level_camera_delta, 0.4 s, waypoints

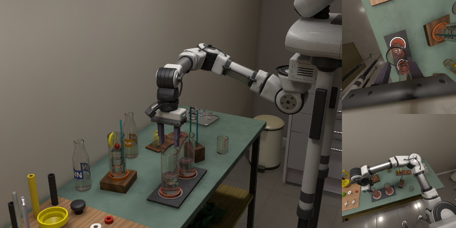R -13 645 1296, 1 100 -1, -88 1 48, 46. Base. Camera 1701, 0 39 92, 100 1 0

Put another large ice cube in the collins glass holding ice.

R487495665500511501502 B500500500
